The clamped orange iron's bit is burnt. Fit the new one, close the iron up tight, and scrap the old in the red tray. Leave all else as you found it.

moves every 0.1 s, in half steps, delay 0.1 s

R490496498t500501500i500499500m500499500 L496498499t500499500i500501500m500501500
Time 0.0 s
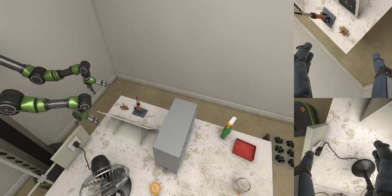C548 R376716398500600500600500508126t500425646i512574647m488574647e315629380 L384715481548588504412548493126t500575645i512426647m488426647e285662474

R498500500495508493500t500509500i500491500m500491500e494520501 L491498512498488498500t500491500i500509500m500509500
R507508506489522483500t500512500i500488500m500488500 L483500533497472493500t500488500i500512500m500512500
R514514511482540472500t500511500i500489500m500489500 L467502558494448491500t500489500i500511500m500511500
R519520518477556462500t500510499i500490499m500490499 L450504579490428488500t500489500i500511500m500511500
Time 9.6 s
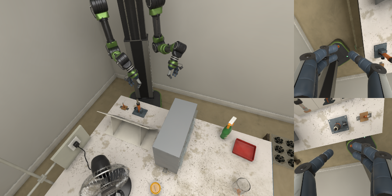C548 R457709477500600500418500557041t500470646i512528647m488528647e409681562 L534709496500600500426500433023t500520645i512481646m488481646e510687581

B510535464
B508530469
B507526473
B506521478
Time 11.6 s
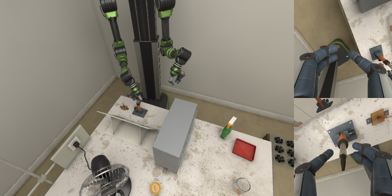C548 R457743466500600500428500569041t500470646i512528647m488528647e424682563 L536709477500600500417500445023t500520645i512481646m488481646e527687563

R498512502
hold
hold
hold
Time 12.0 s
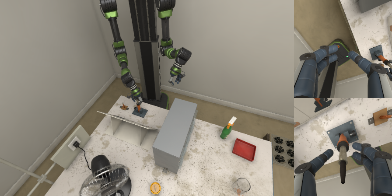C548 R457745467500600500428500569041t500470646i512528647m488528647e424682563 L536709477500600500417500445023t500520645i512481646m488481646e527687563

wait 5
R498508502t500501500i500499500m500499500
R498518502t500505499i500496499m500496499
R498528502t500504500i500496500m500496500
R500528500t500511500i500489500m500489500
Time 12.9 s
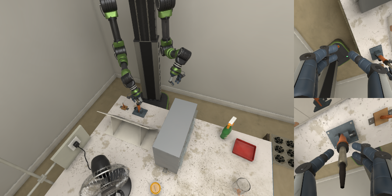C548 R457747467500600500428500569037t500472645i512527646m488527646e424682563 L536709477500600500417500445023t500520645i512481646m488481646e527687563

R500520502t500503500i500498500m500498500
R500510500t500502500i500498500m500498500
R498504502500498500500t500501500i500499500m500499500
Rt500506498i500495499m500495499
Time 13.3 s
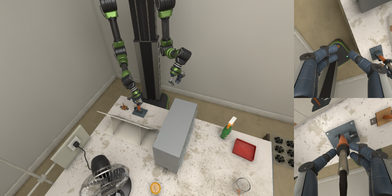C548 R457750466500600500428500569028t500477645i512522646m488522646e424681562 L536709477500600500417500445023t500520645i512481646m488481646e527687563

R498498502500496500500t500510497i500492498m500492498
R498498502500488500500t500511496i500492497m500492497
R498498504500452500500i500494498m500494498
R498498504500408500500t500510497m500494498
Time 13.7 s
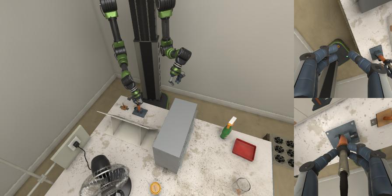C548 R457751466500600500425500566020t500480645i512517645m488518646e424681562 L536709477500600500417500445023t500520645i512481646m488481646e527687563

R498498504500372502500
R498498504500354502500
R498498504500346502500m500495499
R498498506500344504500
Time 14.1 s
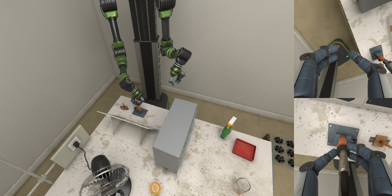C548 R457751466497600499400497509020t500480645i512517645m488517645e425678553 L536709477500600500417500444023t500520645i512481646m488481646e527687563

R498498506500344504500
R498498506500344504500
R496498506500344504500
R494498504500344502500
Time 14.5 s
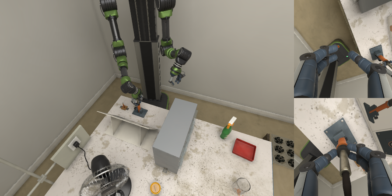C548 R457751467496600495426494432020t500480645i512517645m488517646e428670540 L536709477500600500417500445023t500520645i512481646m488481646e527687563

R494498504502344502500
R494498504502344502500
R494498504502344502500
R494498502502344502500
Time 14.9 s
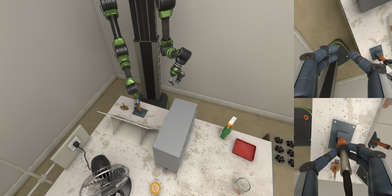C548 R457751467501600493500493400020t500480645i512517645m488517646e434662530 L536709477500600500417500445023t500520645i512481646m488481646e527687563

R494498502502344502500
R494498500500344504500
R496498500500342504500
R496498500498342504500
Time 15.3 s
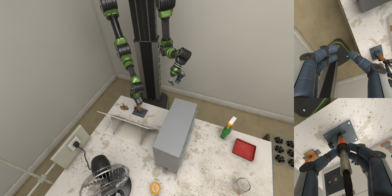C548 R457751467506600496573493432020t500481645i512517646m488518646e438661532 L536709477500600500417500445023t500520645i512481646m488481646e527687563

R496498500498342506500
R498498500499344508500
R498498500497344510500
R498496500495344510500
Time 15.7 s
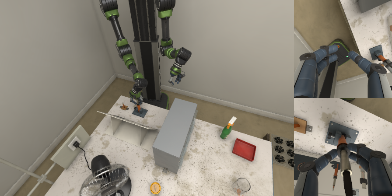C548 R456750467505600501599495509020t500481645i512518646m488518646e438670543 L536709477500600500417500445023t500520645i512481646m488481646e527687563

R500496502495342506500
R498496502494350504500t500507498i500496499m500495498
R498496502494390504500t500502500i500499500m500498500
R498498502494436502500t500499500i500501500m500501500
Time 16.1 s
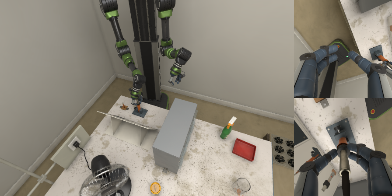C548 R456750466501600502562497578020t500481645i512518646m488518646e433678556 L536709477500600500417500445023t500520645i512481646m488481646e527687563

R498498502t500498500i500502500m500502500
R498498502498498500500t500497500i500503500m500503500
R498500502500544498500t500497500i500504500m500504500
R498500502500592498500i500503500
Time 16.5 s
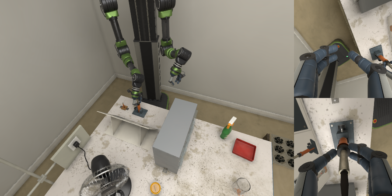C548 R456750466500600501549499587026t500478645i512520646m488521646e431680560 L536709477500600500417500444023t500520645i512481646m488481646e527687563

R498498502502628498500t500498500m500503500
R498498502502646498500t500498500i500502500
R496496502502652496500m500502500
R496496502502654496500
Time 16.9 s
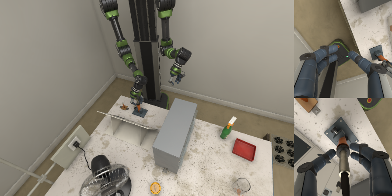C548 R457751467503600501591497541031t500475645i512523646m488524646e435676552 L536709477500600500417500445023t500520645i512481646m488481646e527687563

R494496502502654496500t500499500i500501500
R496496504502656498500
R496496506502656500500
R496496506502656500500
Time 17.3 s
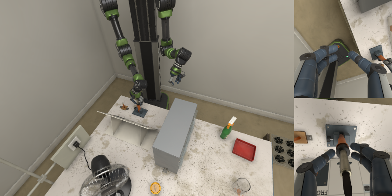C548 R457751466506600497591494460033t500474645i512524646m488525646e439667539 L536709477500600500417500445023t500520645i512481646m488481646e527687563

R496496506504654500500
R496496506504654500500
R498496504504654500500
R498496504502656498500
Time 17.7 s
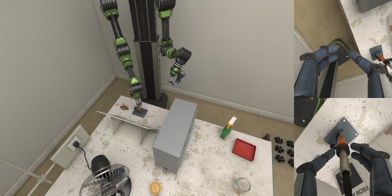C548 R457751467502600494533494406034t500474645i512524646m488525646e438660530 L536709477500600500417500445023t500520645i512481646m488481646e527687563

R500496504502656498500
R500496504502656498500
R500496504502656496500
R500496504504656494500
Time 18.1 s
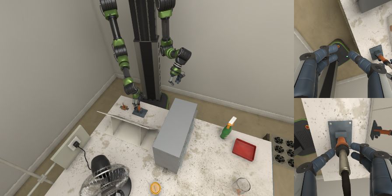C548 R457751467496600495452494412034t500474645i512524646m488525646e432664533 L536709477500600500417500445023t500520645i512481646m488481646e527687563

R500498504503656492500
R500498502503656490500
R498498502501656490500
R498496502499656492500t500504500i500497500m500496500
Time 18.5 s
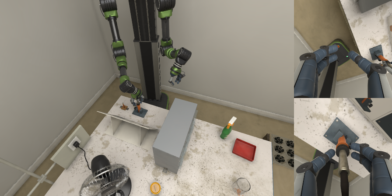C548 R457751467497600500403497476034t500474645i512524646m488525646e426673544 L536709477500600500417500445023t500520645i512481646m488481646e527687563

R498496502498656494500m500495500
R500496502496648496500t500504500i500496500
R502496500494608496500t500499500i500496501m500495500
R502496498494564496500m500496500
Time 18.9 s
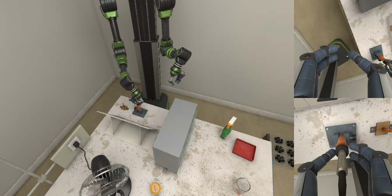C548 R456750467499600502416498554028t500476646i512521646m488521646e424680558 L536709477500600500417500445023t500520645i512481646m488481646e527687563

R500496498496528498500t500501500i500499500m500500501
Rt500505499i500499499m500499499
Rt500509498i500496498m500496498
Rt500511496i500494498m500492497
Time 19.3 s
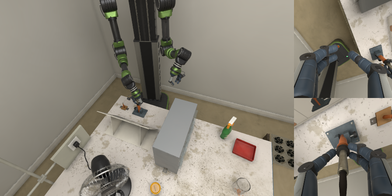C548 R457750466500600500428500569024t500478645i512519646m488519647e424681562 L536709477500600500417500445023t500520645i512481646m488481646e527687563

Rt500508498i500496499m500494498
Rt500508498i500496499m500493498
R498498504t500506499i500497500m500494499
Ri500497499
R496498506
Rt500506498
hold
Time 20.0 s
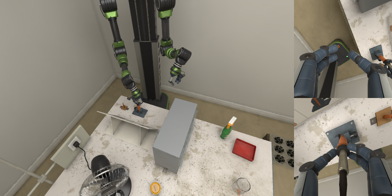C548 R457750466500600500428500569021t500479645i512517646m488518647e424681562 L536709477500600500417500445023t500520645i512481646m488481646e527687563

Rt500508497
Rt500509497i500496499m500494498
R498500504t500510497m500493498
hold
R498500506500476500500
R498500506500430500500
R498500506500388502500
R498498504500360502500
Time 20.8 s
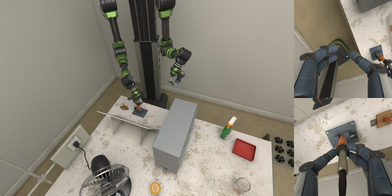C548 R457750467500600500421500561021t500479645i512517646m488516646e424681561 L536709477500600500417500445023t500520645i512481646m488481646e527687563

R498498504500348502500
R498498506500344504500
R498498506500344504500
R498498506500344506500
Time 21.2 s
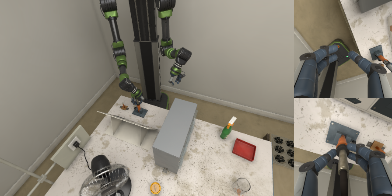C548 R457750467497600498401497490020t500479645i512517646m488516646e425676549 L536709477500600500417500445023t500520645i512481646m488481646e527687563

R499498508500342504500
R497498508502342502500
R495498508502342502500
R495498506502344502500i500495498m500495498
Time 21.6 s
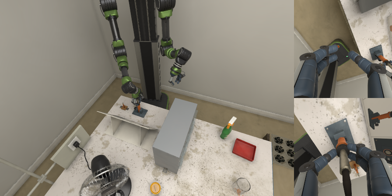C548 R457750467497600494441493420020t500479645i512517646m488516646e430667537 L536709477500600500417500445023t500520645i512481646m488481646e527687563

R495498506502344502500
R495498506502344502500
R494498504502344502500
R494498504502344504500
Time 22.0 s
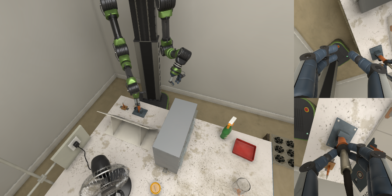C548 R457750467502600493520493402020t500480645i512518646m488517646e436661531 L536709477500600500417500445023t500520645i512481646m488481646e527687563

R494498504502344504500i500493497m500493497
R496498502500344504500
R496498502500344504500
R496498502500344506500
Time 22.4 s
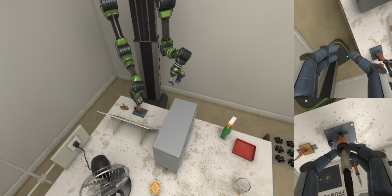C548 R456750467506600497586494449020t500481645i512518646m488518646e439665536 L536709477500600500417500445023t500520645i512481646m488481646e527687563

R498498504499344508500
R498498504497344510500
R498498504495344508500
R498498504495344506500
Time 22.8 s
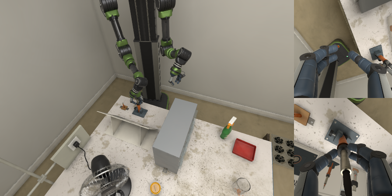C548 R456750467504600502596496529020t500481645i512518645m488518646e437673548 L536709477500600500417500445023t500520645i512481646m488481646e527687563

R498496504494368504500t500504499i500497499m500496499
R496496504494414502500t500501500i500501500m500501500
Rt500499500i500502500m500502500
R498498504498486498500t500498499i500503500m500503500
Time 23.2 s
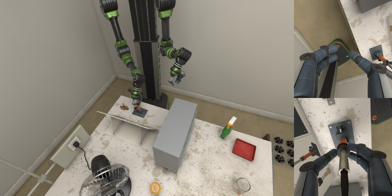C548 R456750466499600501552499585021t500480645i512518645m488519646e432680559 L536709477500600500417500445023t500520645i512481646m488481646e527687563

R498500504500522496500t500497500i500504501m500503500
R500500504500570496500t500497500i500503500
R500500502502612496500t500498500i500502500m500502500
R500498502502638496500t500498500i500502500m500502500
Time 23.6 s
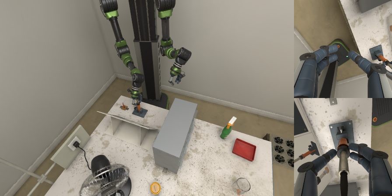C548 R456750467500600501557499582028t500477645i512521646m488522646e431680559 L536709477500600500417500445023t500520645i512481646m488481646e527687563

R498498500502650496500i500502501m500502500
R496496502502654496500t500498500i500502501
R496496502502656496500i500502501
R494496504502656498500
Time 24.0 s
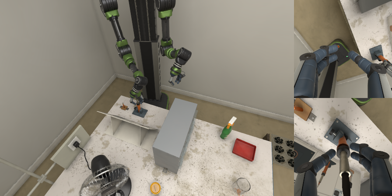C548 R456750467504600500598496521032t500475645i512523646m488524646e437673548 L536709477500600500417500445023t500520645i512481646m488481646e527687563

R496496504502654498500
R496496506502654500500i500501500
R498494506502654500500
R498496506504656500500
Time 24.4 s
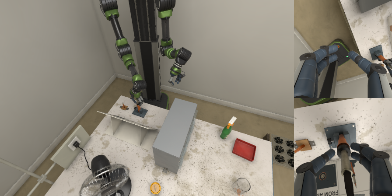C548 R456750467505600496581494442033t500474645i512524646m488525646e439664536 L536709477500600500417500445023t500520645i512481646m488481646e527687563

R498496504504656498500
R498496504502656498500
R498496504502656498500
R500496504502656498500
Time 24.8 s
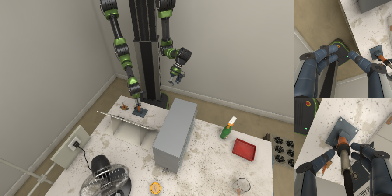C548 R456750467500600494512494401034t500474645i512525646m488525646e436661530 L536709477500600500417500445023t500520645i512481646m488481646e527687563

R500496504502656496500
R500498504504656496500
R500498504504656494500
R500496502503656492500
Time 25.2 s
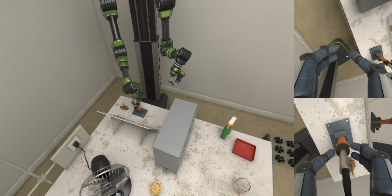C548 R456750467496600496435494424034t500474645i512525646m488525646e429668537 L536709477500600500417500445023t500520645i512481646m488481646e527687563

R500496502501656490500
R498496502499656490500
R500498504497654492500t500504500i500495500m500495500
R500498502496654494500
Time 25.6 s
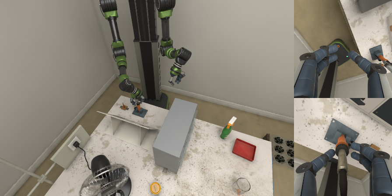C548 R456750467497600501400497497034t500474645i512525646m488525646e425676550 L536709477500600500417500445023t500520645i512481646m488481646e527687563

R502496502496630496500t500501501
R502496500496586496500t500498500i500495500m500495500
Rt500502500i500499500m500499500
Rt500507498i500496499m500496499
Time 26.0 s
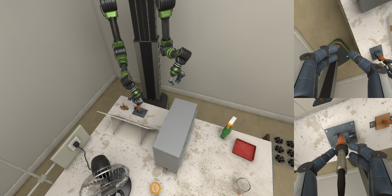C548 R457750467500600501423499564028t500475646i512520646m488519646e424681561 L536709477500600500417500445023t500520645i512481646m488481646e527687563

R498498500498506500500t500512497i500494498m500494498
Rt500511497i500493498m500493498
Rt500510497i500493498m500494498
Rt500510497m500494498
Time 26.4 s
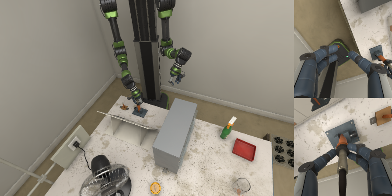C548 R457750467500600500428500569021t500478645i512517646m488517646e424682562 L536709477500600500417500445023t500520645i512481646m488481646e527687563

R496498504500474500500
R496498504500430500500
R496498504500388502500
R498498504500362502500
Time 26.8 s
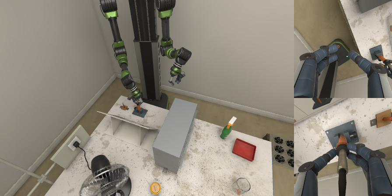C548 R457750467500600500421500561021t500478645i512517646m488515645e424681561 L536709477500600500417500445023t500520645i512481646m488481646e527687563

R498498504500348502500
R498498504500344504500
R498498504500342504500
R498498506500342504500
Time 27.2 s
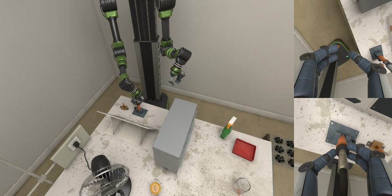C548 R457750467497600499401497490020t500478645i512517646m488515645e425676549 L536709477500600500417500445023t500520645i512481646m488481646e527687563

R498498506500342504500
R498498506502342502500
R496498506502344502500
R497498508504344502500
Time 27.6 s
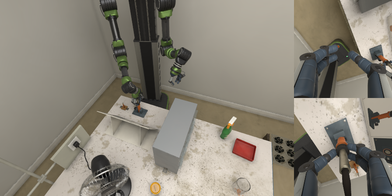C548 R456750467497600494441493420020t500479645i512517646m488515645e430667537 L536709477500600500417500445023t500520645i512481646m488481646e527687563

R497498508504344502500
R496496506504344502500
R496498506502344502500i500491497
R496498506502344502500
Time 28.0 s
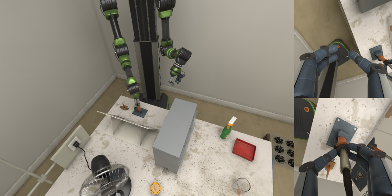C548 R456750467501600494520493402020t500480644i512518646m488516646e436661530 L536709477500600500417500445023t500520645i512481646m488481646e527687563

R496498506502344502500
R496498504500344504500
R496498506500344504500
R496498506500344506500
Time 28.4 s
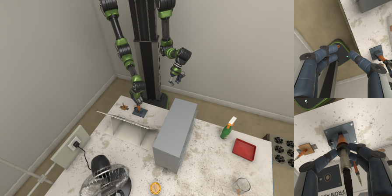C548 R456750467506600497586494449020t500480644i512518646m488517646e439665536 L536709477500600500417500445023t500520645i512481646m488481646e527687563

R496498506499342508500
R498498506497342510500
R498498506495342508500
R496498506495344506500
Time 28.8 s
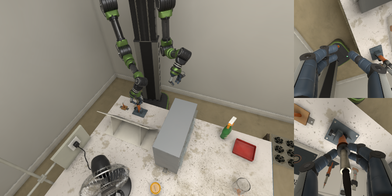C548 R457750466504600501595496529020t500480644i512518646m488517646e437673548 L536709477500600501417500445023t500520645i512481646m488481646e527687563

R496496506494370504500t500504499i500496499m500496499
R495496506494416502500t500501500i500501500m500500501
R496498504t500499500i500503500m500502500
Rt500498499i500504500m500503499
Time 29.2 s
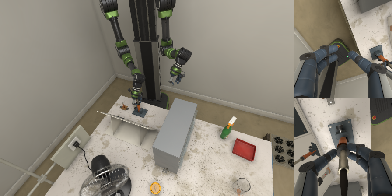C548 R456750467500600501552499585021t500479645i512517646m488518646e431680560 L536709477500600500417500444023t500520645i512481646m488481646e527687563

R498500502500520498500t500497499i500505500m500503499
R500500502500568498500
R500498502502612496500m500502500
R500498502502640496500i500503500m500503500
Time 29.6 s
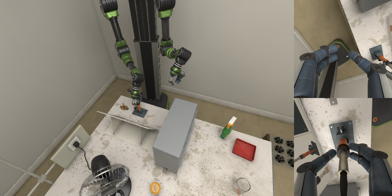C548 R456750467500600501556500583028t500476644i512522646m488521646e432680559 L536709477500600500417500445023t500520645i512481646m488481646e527687563

R498496502502650496500t500499501
R496496502502654496500
R494496502502656496500t500499501
R494496504502656496500m500501501
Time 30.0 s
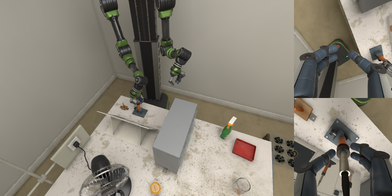C548 R456750467504600500598496521032t500475645i512524646m488524646e437673548 L536709477500600500417500445023t500520645i512481646m488481646e527687563

R496496504502656498500
R496496506502654500500
R498496506502654500500
R498496506502654500500
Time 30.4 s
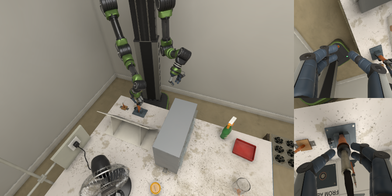C548 R456750467505600496581494442033t500474645i512525646m488525647e439665536 L536709477500600500417500445023t500520645i512481646m488481646e527687563

R498496504502656500500
R498496504502656498500
R500496504502656498500
R498498506502656496500
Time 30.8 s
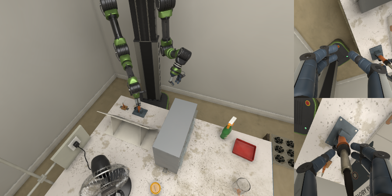C548 R456750467500600493512493401033t500474645i512525646m488525647e436661531 L536709477500600500417500445023t500520645i512481646m488481646e527687563

R500496504502656496500
R500498504504656494500
R500496502504656494500
R500498502503656492500
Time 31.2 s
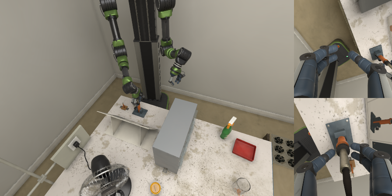C548 R456750467495600496435494424033t500474645i512525646m488525647e429668537 L536709477500600500417500445023t500520645i512481646m488481646e527687563

R500496502501656490500
R498496502499656490500
R498496504497656492500t500504501i500496501m500494500
R498498502496656494500
